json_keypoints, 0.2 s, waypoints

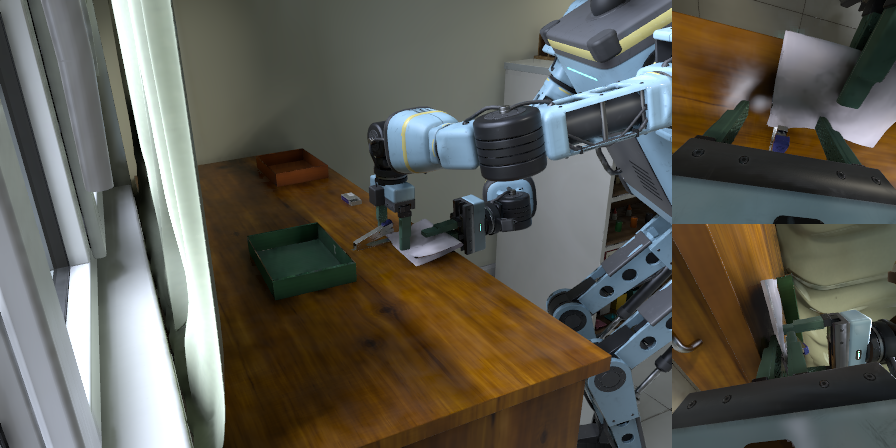R 489 124 19, 91 42 -8, 7 4 100, 10. L 559 96 13, -1 0 -100, -42 91 0, 90. Base. Camera 583 1176 492, 8 -92 -38, -100 -6 -6
{"right": {"points": [379.8, 74.2, 28.1, 487.5, 123.6, 4.2, 489.5, 124.8, 33.7]}, "left": {"points": [560.0, 95.9, 133.2, 536.1, 146.1, 13.5, 582.5, 46.0, 13.0]}, "base": [0.0, 0.0, 0.000]}

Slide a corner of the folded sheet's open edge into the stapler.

{"right": {"points": [368.8, 69.3, 36.5, 476.2, 118.4, 4.9, 479.0, 120.1, 50.9]}, "left": {"points": [560.2, 96.8, 130.2, 536.5, 146.5, 10.2, 582.7, 46.2, 10.3]}}
